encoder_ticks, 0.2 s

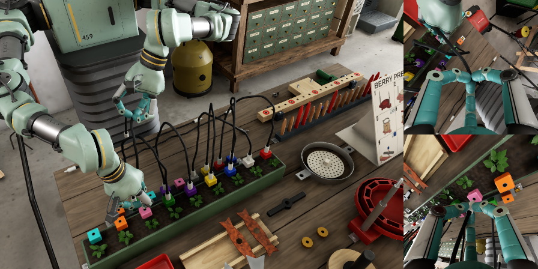R joints 83 17 -88 49 -109 90 -21, 658 -104 141, 3 28 -96, -91 -40 -14, 7, tips 0 -12 144, 9 5 144, -11 6 145. L joints 88 17 -71 87 -114 98 -68, 528 -51 308, 1 -46 -89, -30 -84 44, 3, tips 0 11 133, 6 -5 132, -9 -5 133. Torso joints 371. Base. Camera 1106 -185 802, -62 36 -70, 51 86 0
2996,2239,1046,2610,812,3076,1810,7,0,-12,144,9,5,144,-11,6,145,3054,2241,1238,3037,753,3168,1278,3,0,11,133,6,-5,132,-9,-5,133,371,0,0,2048

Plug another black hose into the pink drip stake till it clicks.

2986,2237,1046,2605,811,3065,1810,26,-1,12,128,-22,-12,117,21,-14,115,3054,2241,1238,3037,754,3168,1278,0,0,3,128,-1,1,126,1,1,126,371,0,0,2048
